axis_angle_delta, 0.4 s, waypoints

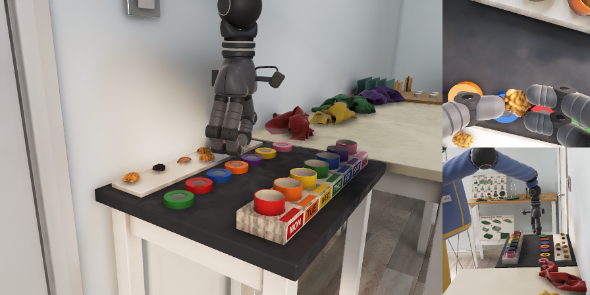R 676 141 70, 1 0 -100, -55 84 0, 20, tips 0 -23 158, 15 19 160, -15 19 160. Camera 122 525 274, 81 -51 -28, -53 -85 1

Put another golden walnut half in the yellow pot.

position: -8.0 -4.1 0.0; rotation: -0.29 0.96 -0.01 0.6; gripper: 0.5; thumb: 0.0 0.4 -0.2; index: 0.0 -0.3 -0.1; middle: 0.0 -0.3 -0.1
